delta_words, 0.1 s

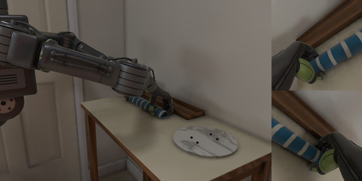R 107 380 970, 3 100 3, 84 -4 54, 40, tips 15 17 125, 21 72 125, 4 72 125, -13 72 121, -27 84 111. L -24 378 1182, 4 100 3, -84 5 -54, 39, tips 15 -19 125, 21 -73 125, 4 -72 125, -13 -72 122, -28 -75 109. Base. Camera 396, 0 28 96, 100 0 0

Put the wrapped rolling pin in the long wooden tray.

R down 1 tipaway 0 close 8t500505500i500496500m500495500r500495500l499507498 L right 0 close 9t500495500i500505500m500505500r500506500l500505500 B500500500
